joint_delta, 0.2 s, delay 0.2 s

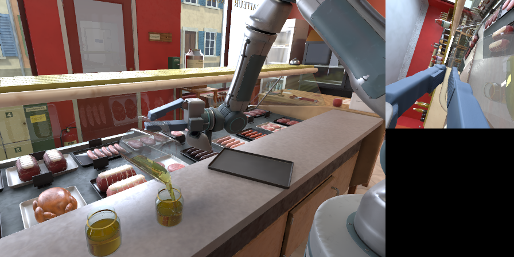R joints 4 39 124 -76 -87 -74, 547 205 283, 32 95 3, 2 2 -100, 9. Torso joints 305. Camera 43 492 473, 71 -62 -33, -65 -76 2

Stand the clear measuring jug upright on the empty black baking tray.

R503500515501478455491
